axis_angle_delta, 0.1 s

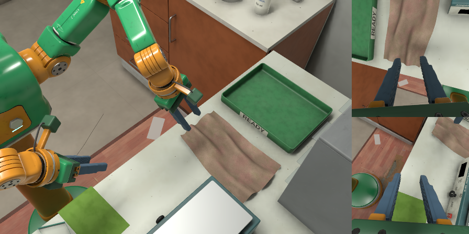R 317 114 136, -7 61 -79, 93 33 17, 36. L 370 365 122, 22 31 -92, 23 -94 -26, 36. Camera 698 3 802, -43 40 -81, 68 73 1

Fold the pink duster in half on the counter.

right position: 0.5 1.0 -0.9; rotation: 0.42 0.30 -0.85 8.8
left position: 1.7 1.5 -0.8; rotation: -0.11 -0.42 0.90 22.2
